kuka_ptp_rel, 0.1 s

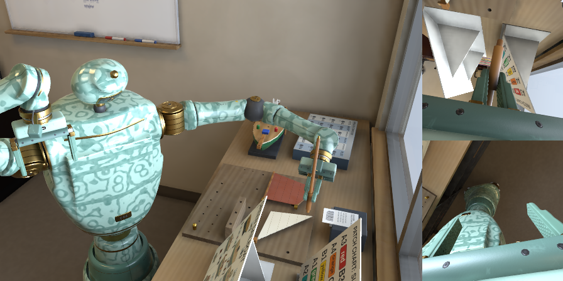R joints 148 47 -86 112 -97 144 -160, 303 -199 1278, 0 0 -100, 0 -100 0, 110. L joints 99 77 -96 66 -57 82 75, 539 484 1039, 45 -69 -57, 84 55 0, 14. Torso joints 305. Base. Camera 1194 -276 1800, -74 45 -50, 53 85 -1

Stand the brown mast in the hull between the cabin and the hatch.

L: PTP_REL {A1 0.58, A2 -0.45, A3 0.12, A4 -1.65, A5 -0.95, A6 2.20, A7 -1.24}
L: GRIP(0.3)
